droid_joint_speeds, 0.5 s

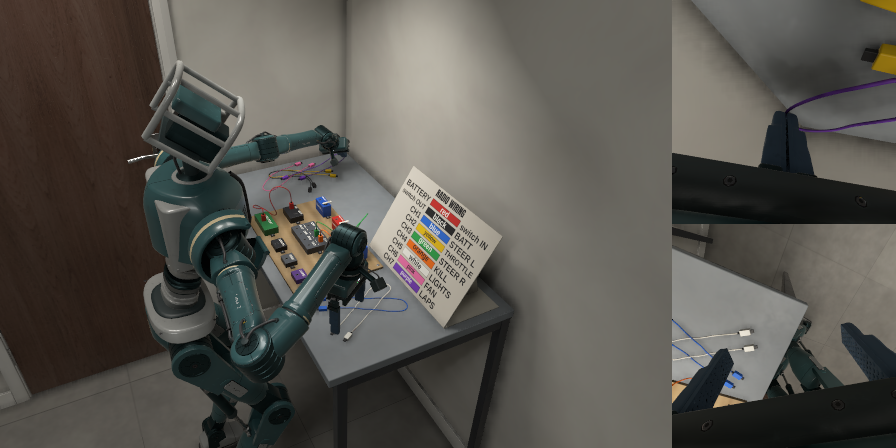R joints 113 102 -89 129 -78 111 -97, 259 -417 205, -1 1 -100, -81 -58 0, 110. L joints 77 25 -62 4 -127 35 -141, 725 551 55, 61 39 -69, -71 66 -25, 0. Torso joints 394. Base. Camera -169 -1259 1109, 35 74 -57, 90 -43 -1

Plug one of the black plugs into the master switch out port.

[0.00, 0.00, -0.01, 0.00, -0.01, -0.01, 0.00, 0.00, -0.13, 0.31, 0.00, 0.63, -0.19, 0.17, 0.33, 0.98, 0.003, 0.000, 0.000, 0.000]
